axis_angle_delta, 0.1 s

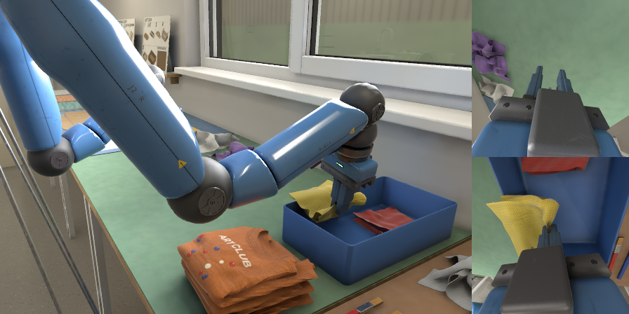R 593 -216 873, 11 21 -97, 1 -98 -21, 4. L 464 297 876, 31 0 -95, -95 0 -31, 31. Base. Camera 41 -688 1209, 51 80 -32, 84 -54 0

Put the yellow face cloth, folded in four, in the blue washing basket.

right position: 0.0 -0.9 -1.3; rotation: 0.12 0.98 0.16 1.9; gripper: 0.6
left position: 0.0 0.0 0.0
base: 0.0 0.0 0.0
